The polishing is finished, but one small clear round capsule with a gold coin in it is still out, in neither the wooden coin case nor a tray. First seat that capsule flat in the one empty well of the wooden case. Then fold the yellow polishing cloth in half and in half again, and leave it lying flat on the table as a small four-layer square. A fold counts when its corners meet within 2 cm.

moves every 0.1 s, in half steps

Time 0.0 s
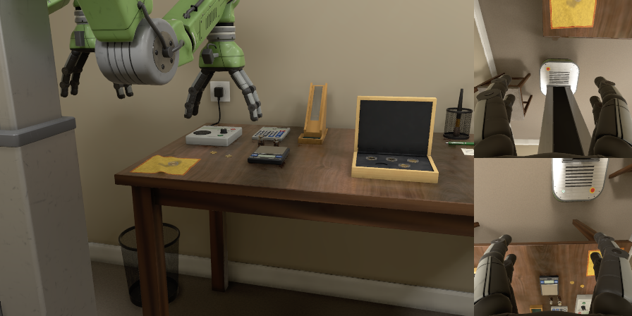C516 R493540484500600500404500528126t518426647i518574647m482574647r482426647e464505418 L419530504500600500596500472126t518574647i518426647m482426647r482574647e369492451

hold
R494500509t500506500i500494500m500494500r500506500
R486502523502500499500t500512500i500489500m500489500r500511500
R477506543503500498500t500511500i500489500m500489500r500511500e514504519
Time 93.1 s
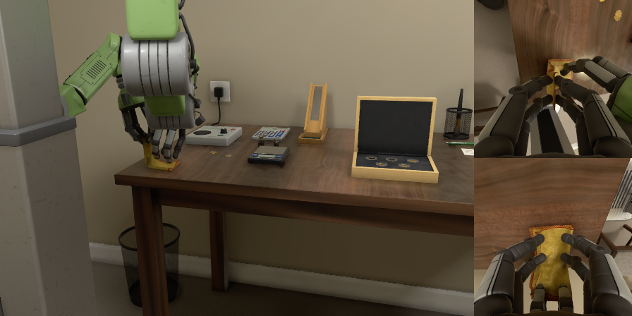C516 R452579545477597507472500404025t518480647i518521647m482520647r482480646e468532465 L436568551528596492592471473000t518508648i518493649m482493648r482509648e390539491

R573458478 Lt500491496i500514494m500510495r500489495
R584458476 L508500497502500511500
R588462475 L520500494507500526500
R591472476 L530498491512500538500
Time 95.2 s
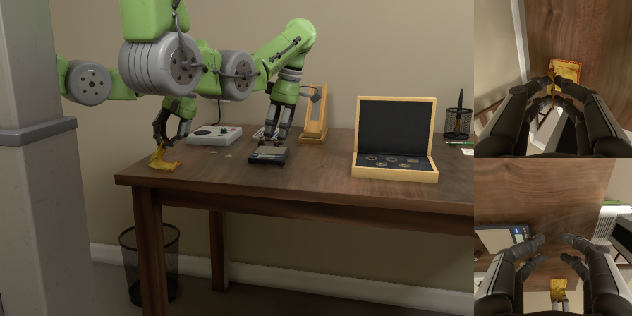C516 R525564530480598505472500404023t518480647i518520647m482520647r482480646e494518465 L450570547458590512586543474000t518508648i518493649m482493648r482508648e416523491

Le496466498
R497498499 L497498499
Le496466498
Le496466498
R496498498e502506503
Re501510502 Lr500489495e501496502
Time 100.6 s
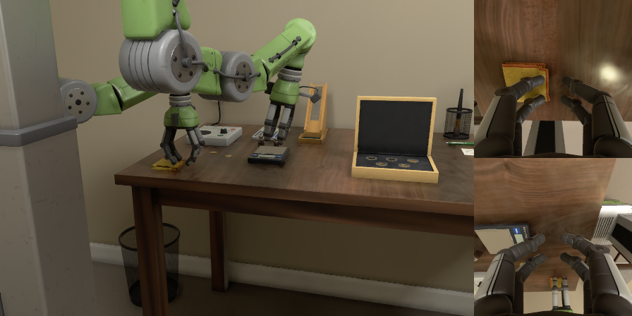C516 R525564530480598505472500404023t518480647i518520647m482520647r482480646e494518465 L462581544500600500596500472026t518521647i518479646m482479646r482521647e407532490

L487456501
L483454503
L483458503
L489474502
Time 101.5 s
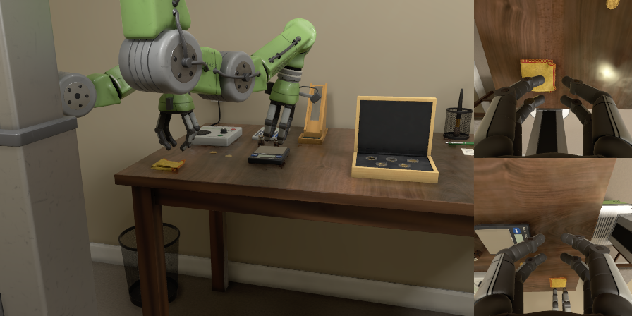C516 R525564530480598505472500404023t518480647i518520647m482520647r482480646e494518465 L459572545500600500596500472026t518521647i518479646m482479646r482521647e407529491

L515520502497500502500
L521528503494500501500
L523530502494500501500
L517530501496500500500
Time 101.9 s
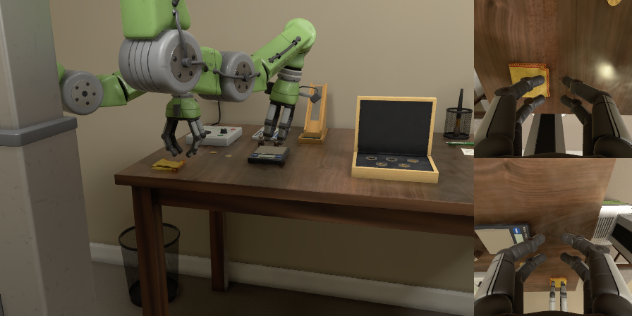C516 R525564530480598505472500404023t518480647i518520647m482520647r482480646e494518465 L463578545498600496596501472026t518521647i518479646m482479646r482521647e411528494

L509526499
L503520498
L502516499
L501514502
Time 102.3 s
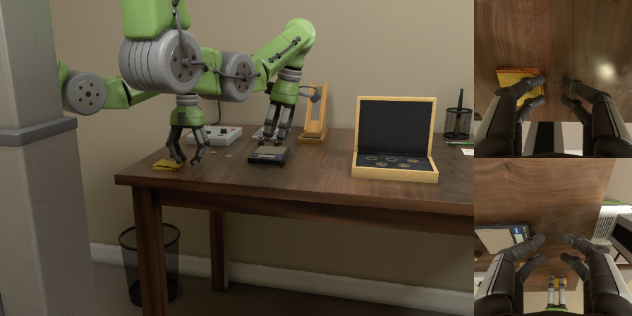C516 R525564530480598505472500404023t518480647i518520647m482520647r482480646e494518465 L465583545498600495596500472026t518521647i518479646m482479646r482521647e412529494

L503512501
L500508500
L497500499
L497488499
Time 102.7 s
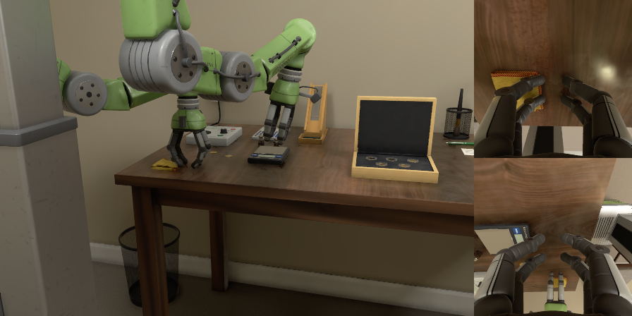C516 R525564530480598505472500404023t518480647i518520647m482520647r482480646e494518465 L466585546498600495596500472026t518521647i518479646m482479646r482521647e412529494

L497476499
L493468497502500499500
L489466497
L480458498504500500500
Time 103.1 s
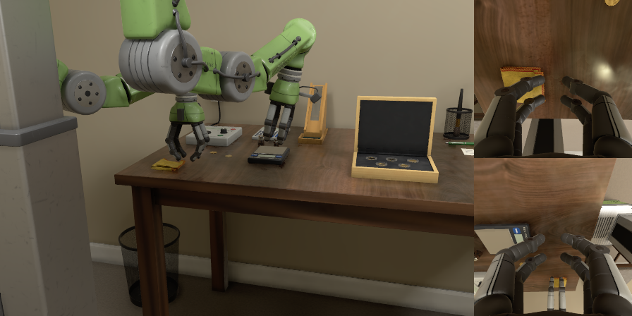C516 R525564530480598505472500404023t518480647i518520647m482520647r482480646e494518465 L465579546499600496596500472026t518521647i518479646m482479646r482521647e411528494

L473454498506500499500
L473462495506500499500
L482472497
L492484498
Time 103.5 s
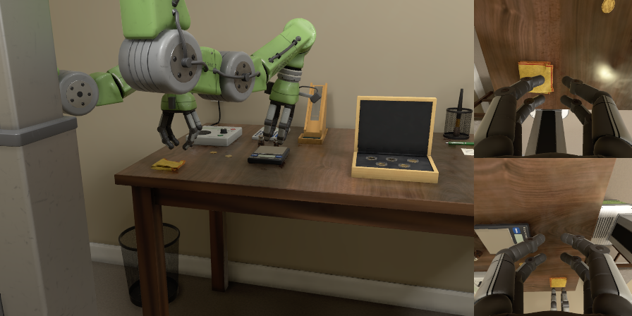C516 R525564530480598505472500404023t518480647i518520647m482520647r482480646e494518465 L460571545500600500596500471026t518521647i518479646m482479646r482521647e408528492

hold
L499500498500500500500
hold
hold
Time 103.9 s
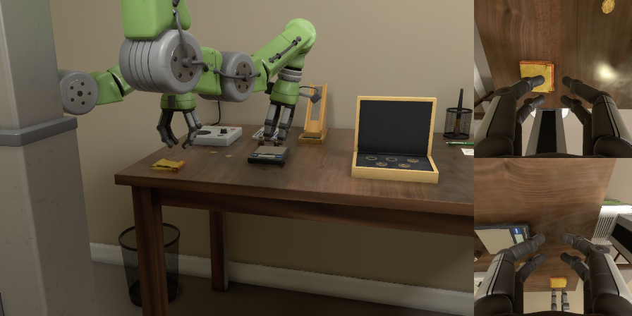C516 R525564530480598505472500404023t518480647i518520647m482520647r482480646e494518465 L460571545500600500596500472026t518521647i518479646m482479646r482521647e408528492

hold
L490484504t500505500i500494500m500494500r500506500
L482468509t500511500i500489500m500488500r500511500
L472448513t500516500i500484500m500484500r500516500
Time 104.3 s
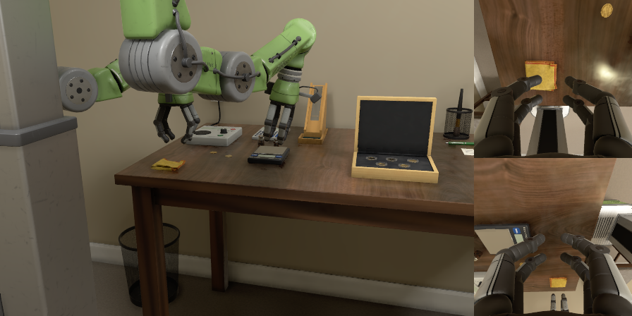C516 R525564530480598505472500404023t518480647i518520647m482520647r482480646e494518465 L457566547500600500596500472040t518529647i518472646m482472647r482528647e407527492

L465434515
L461426517
L463430516
L472446513
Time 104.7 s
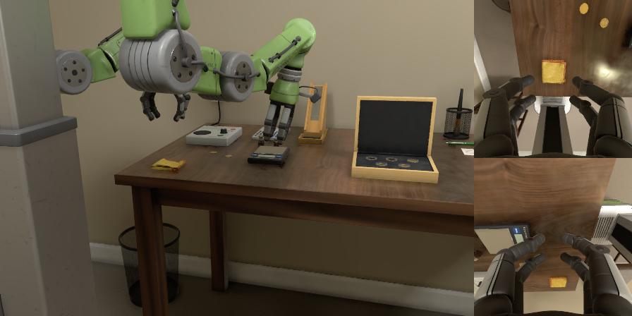C516 R525564530480598505472500404023t518480647i518520647m482520647r482480646e494518465 L450551550501600501596500472059t518538647i518463646m482463647r482537647e405517494

L481466507m500499500
L489484502
L496494500
hold
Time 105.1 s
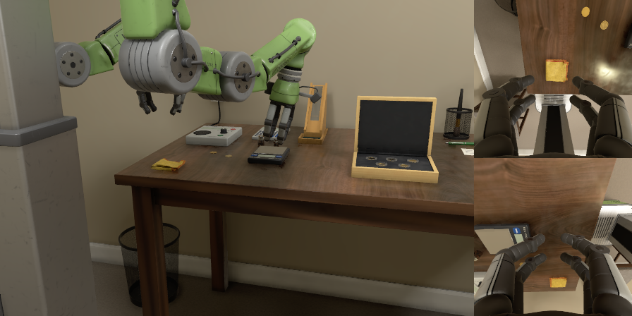C516 R525564530480598505472500404023t518480647i518520647m482520647r482480646e494518465 L448548551500600500596500472059t518538647i518462646m482462646r482537647e404513494

hold
hold
hold
hold
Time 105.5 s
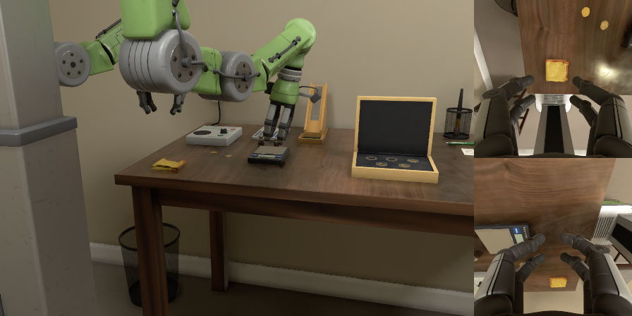C516 R525564530480598505472500404023t518480647i518520647m482520647r482480646e494518465 L448548551500600500596500472059t518538647i518462646m482462646r482537647e404513494

hold
hold
hold
hold
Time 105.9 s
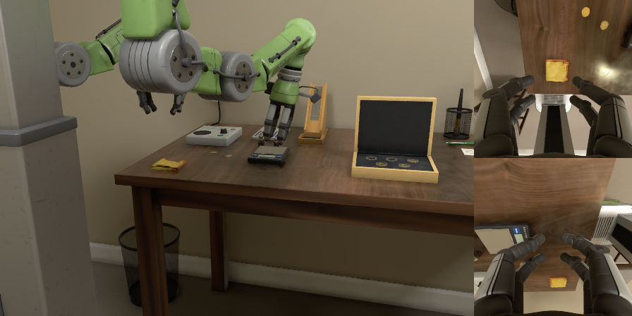C516 R525564530480598505472500404023t518480647i518520647m482520647r482480646e494518465 L448548551500600500596500472059t518538647i518462646m482462646r482537647e404513494

done
